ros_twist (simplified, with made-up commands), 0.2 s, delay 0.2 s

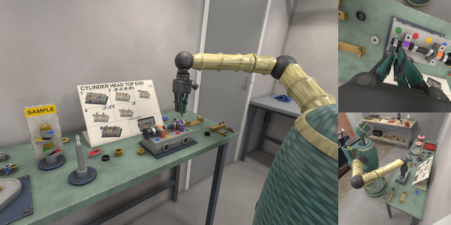R 698 -166 161, 0 0 -100, 3 100 0, 8. Base. Camera 90 432 456, 71 -61 -35, -64 -77 5

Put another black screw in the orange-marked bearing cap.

twist: {linear: {x: 0.032, y: 0.220, z: 0.012}, angular: {x: 0.00, y: 0.00, z: 0.00}}
gripper: {position: 0.000}
cmd_vel: {linear: {x: 0.000, y: 0.000}, angular: {z: 0.00}}
